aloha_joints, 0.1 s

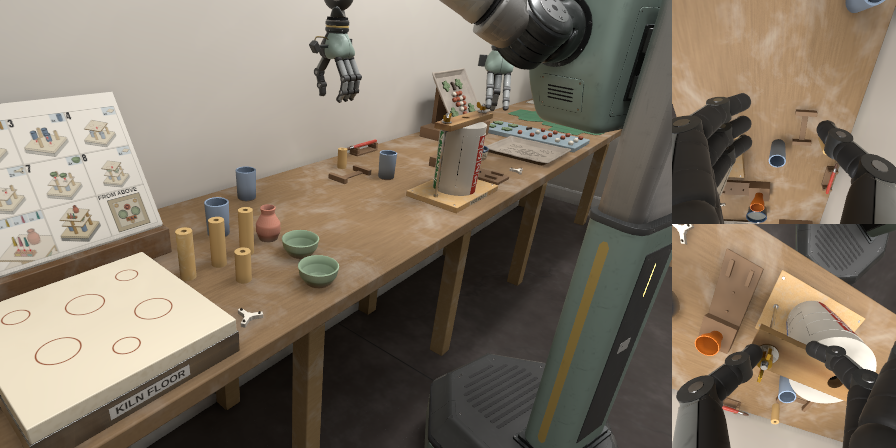R joints 123 28 -109 128 -70 20 51, 402 -100 268, 0 0 -100, -73 68 0, 41, tips 0 -30 145, 23 102 129, 0 29 146, -23 102 129. L joints 133 46 -134 95 -77 27 -35, 543 361 302, -1 1 -100, 97 24 -1, 64, tips 0 42 146, 23 -39 147, 0 -40 147, -23 -39 147. Torso joints 756. Base. Camera -524 1062 536, 74 -51 -44, -54 -84 5
[2.313, 0.799, -2.334, 1.663, -1.352, 0.468, -0.605, 0.50, 0.000, 0.042, 0.146, 0.023, -0.039, 0.147, 0.000, -0.040, 0.147, -0.023, -0.039, 0.147, 2.140, 0.497, -1.907, 2.232, -1.221, 0.354, 0.893, 0.33, 0.000, -0.030, 0.145, 0.023, 0.102, 0.129, 0.000, 0.029, 0.146, -0.023, 0.102, 0.129, 0.756, 0.000, 0.000, 0.000]

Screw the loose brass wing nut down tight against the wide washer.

[2.312, 0.799, -2.335, 1.662, -1.352, 0.468, -0.606, 0.51, 0.000, 0.042, 0.145, 0.023, -0.040, 0.147, 0.000, -0.040, 0.147, -0.023, -0.040, 0.147, 2.130, 0.457, -1.872, 2.260, -1.209, 0.349, 0.946, 0.33, 0.000, -0.030, 0.144, 0.023, 0.102, 0.130, 0.000, 0.029, 0.146, -0.023, 0.102, 0.129, 0.756, 0.000, 0.000, 0.000]
